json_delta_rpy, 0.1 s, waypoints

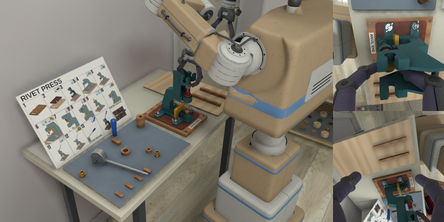R 421 -205 286, 3 17 -98, -99 17 0, 89, tips 0 -53 146, 0 53 146. L 354 69 208, 11 1 -99, 98 17 11, 25, tips 0 21 146, 0 -21 147. Base. Camera -429 935 853, 60 -57 -56, -69 -72 0

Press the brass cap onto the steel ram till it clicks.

{"right": {"position": {"x": 0.0, "y": 0.3, "z": -0.2}, "rotation": {"roll": -0.1, "pitch": 0.0, "yaw": 0.0}, "grip": 0.72, "index": {"index_x": 0.0, "index_y": 0.3, "index_z": 0.0}}, "left": {"position": {"x": 1.4, "y": 1.5, "z": 12.0}, "rotation": {"roll": -0.7, "pitch": 3.9, "yaw": -0.3}, "thumb": {"thumb_x": 0.0, "thumb_y": 0.1, "thumb_z": 0.0}, "index": {"index_x": 0.0, "index_y": 0.0, "index_z": 0.2}}, "base": {"forward": 0.6, "left": 0.2, "turn_left": 0.0}}
